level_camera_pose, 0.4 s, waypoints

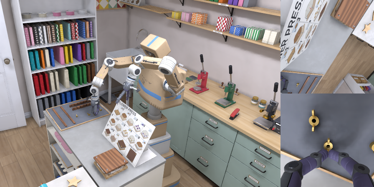R -317 1144 1717, 1 100 0, 46 0 89, 0, tips 0 -6 146, 0 8 146. L -81 838 1411, -33 91 -26, -30 -36 -88, 126, tips 0 101 127, 0 -100 130. Base. Camera 2031, 3 48 88, 100 -5 0
R421786679501600500546500589000t500500500i500500500 L480709603467591474470464412126t500500500i500500500 B500500500

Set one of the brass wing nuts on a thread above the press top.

R421781681500600500546500589000t500516491i500476487 Lt500500499i500498499
